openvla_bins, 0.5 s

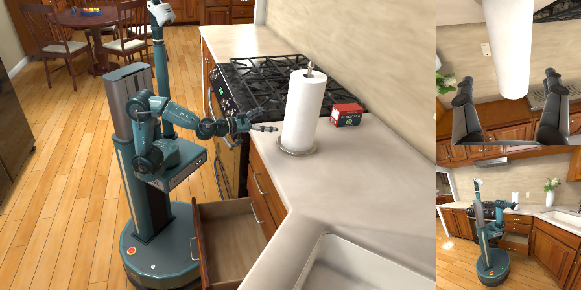R 175 -90 1080, 95 -17 26, -31 -58 75, 106, tips 0 -64 122, 10 63 123, -10 63 123. Camera 1612, 0 -82 -57

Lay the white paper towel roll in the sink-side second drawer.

143 117 136 122 130 126 255 128 128 128 128 128 128 128 128 128
